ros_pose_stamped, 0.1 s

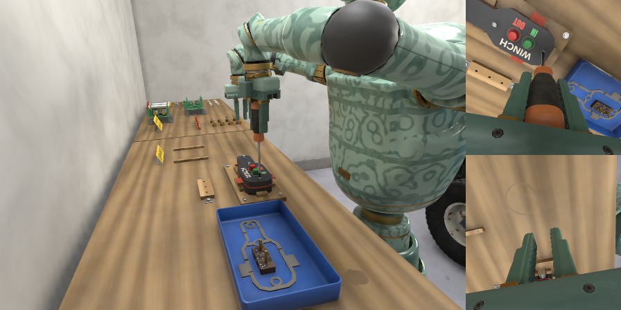R 395 -318 148, -1 0 -100, -100 -1 1, 18. L 432 32 199, 0 0 -100, -31 95 0, 29. Base. Camera 619 662 375, -17 -92 -35, -98 20 -5
right_pose: {position: {x: 0.3954, y: -0.3181, z: 0.1478}, orientation: {x: 0.710, y: -0.704, z: -0.004, w: 0.000}}
right_gripper: {position: 0.0183}
left_pose: {position: {x: 0.4316, y: 0.0325, z: 0.1994}, orientation: {x: 0.156, y: -0.988, z: -0.002, w: 0.002}}
left_gripper: {position: 0.0290}
base: {forward: 0.0000, left: 0.0000, turn_left: 0.000}

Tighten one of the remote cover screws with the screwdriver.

right_pose: {position: {x: 0.3954, y: -0.3178, z: 0.1478}, orientation: {x: 0.710, y: -0.704, z: -0.004, w: 0.001}}
left_pose: {position: {x: 0.4312, y: 0.0325, z: 0.2002}, orientation: {x: 0.398, y: -0.917, z: -0.002, w: 0.002}}
left_gripper: {position: 0.0000}
base: {forward: 0.0001, left: 0.0001, turn_left: 0.000}
